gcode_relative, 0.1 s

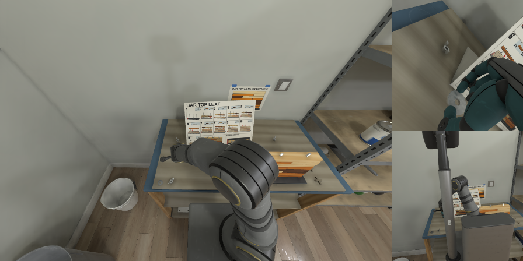R 403 235 102, 0 0 -100, 100 -1 0, 14, tips 14 20 91, 14 57 91, 5 37 57. Base. Head 0 47. Camera 19 159 713, 68 0 -73, 0 -100 0

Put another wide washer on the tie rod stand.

G91 G1 X11.2 Y-19.6 Z4.6 A0.0 B0.0 C0.0 S11.2
